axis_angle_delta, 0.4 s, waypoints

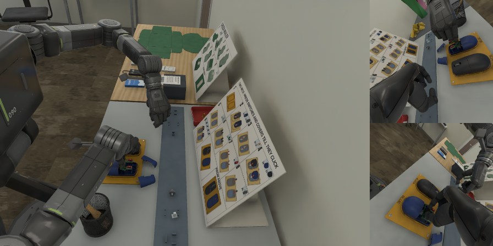R 376 -43 860, 4 2 -100, -1 100 2, 1, tips 15 34 124, 17 57 125, 7 45 63, -10 43 56, -22 41 51. L 467 128 878, -1 0 -100, -38 93 0, 6, tips 17 -32 106, 18 -62 108, 7 -44 74, -10 -41 66, -22 -39 59. Base. Camera 525 -576 1493, 6 76 -65, 100 -2 7

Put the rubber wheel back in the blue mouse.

right position: 0.0 0.1 -0.3; rotation: 0.37 -0.70 -0.61 3.7; gripper: 0.0; thumb: 0.1 1.1 -0.4; index: 0.2 -1.1 -0.4; middle: 0.0 0.0 0.0; ring: 0.0 0.0 0.0; little: 0.0 0.0 0.0
left position: 0.0 0.0 0.0; gripper: 0.6; thumb: 0.0 0.0 0.1; index: 0.0 0.0 0.0; middle: 0.0 0.0 0.0; ring: 0.0 0.0 0.0; little: 0.1 0.0 0.0
base: 0.0 0.0 0.0
